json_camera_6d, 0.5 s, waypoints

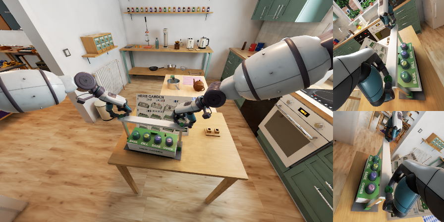R 84 76 614, -1 76 65, -86 -33 38, 8, tips 24 37 133, 26 76 135, 9 56 79. L -267 31 666, 1 76 65, -98 15 -16, 9, tips 24 -36 133, 26 -76 135, 9 -56 79. Base. Camera 713, 0 -76 -65
{"right": {"position": [0.084, 0.076, 0.614], "rotation": [-0.508, 0.558, -0.656, -0.861, -0.335, 0.382], "gripper": 0.008, "thumb": [0.024, 0.037, 0.133], "index": [0.026, 0.076, 0.135], "middle": [0.009, 0.056, 0.079]}, "left": {"position": [-0.267, 0.031, 0.666], "rotation": [0.219, 0.636, -0.740, -0.976, 0.147, -0.163], "gripper": 0.009, "thumb": [0.024, -0.036, 0.133], "index": [0.026, -0.076, 0.135], "middle": [0.009, -0.056, 0.079]}, "base": [0.000, 0.000, 0.000]}

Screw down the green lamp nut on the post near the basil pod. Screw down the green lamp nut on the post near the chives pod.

{"right": {"position": [0.084, 0.076, 0.615], "rotation": [-0.664, 0.488, -0.566, -0.748, -0.431, 0.505], "gripper": 0.000, "thumb": [0.026, 0.045, 0.130], "index": [0.027, 0.069, 0.132], "middle": [0.009, 0.055, 0.079]}, "left": {"position": [-0.266, 0.032, 0.666], "rotation": [0.027, 0.646, -0.763, -1.000, 0.018, -0.020], "gripper": 0.000, "thumb": [0.025, -0.045, 0.131], "index": [0.027, -0.068, 0.132], "middle": [0.009, -0.055, 0.079]}, "base": [0.000, 0.000, 0.000]}
